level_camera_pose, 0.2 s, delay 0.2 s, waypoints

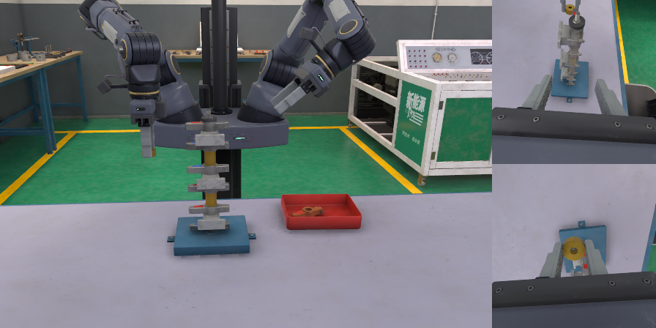R -221 301 951, 0 100 0, -6 0 100, 31. L 76 204 997, -76 64 -6, -8 0 100, 62. Base. Camera 548, 0 33 94, 100 0 0
R445575488500600500494500600031 L519551499424564494492500600062 B500500500

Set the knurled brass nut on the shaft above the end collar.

R450560490500600500464500593000 L519551499424564493491500600062 B500499500
